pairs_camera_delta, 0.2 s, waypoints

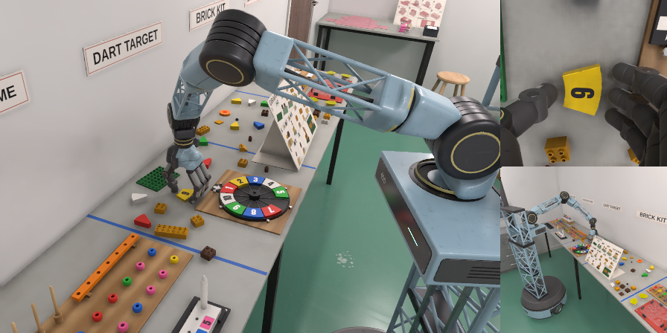R -219 80 1367, -5 86 52, 93 23 -28, 57, tips 0 -42 176, 30 39 178, 0 39 178, -30 39 178. Base. Camera 826, 6 -85 -53

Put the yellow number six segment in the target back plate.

position x=+0 y=+4 z=+2 rotation rx=+0.0 ry=+0.0 rz=+0.1 grip=-1 thumb thumb_x=+0 thumb_y=+0 thumb_z=+0 index index_x=+0 index_y=-1 index_z=-1 middle middle_x=+0 middle_y=-1 middle_z=+0 ring ring_x=+0 ring_y=+0 ring_z=+0 | base forward=+0 left=+0 turn_left=+0.0
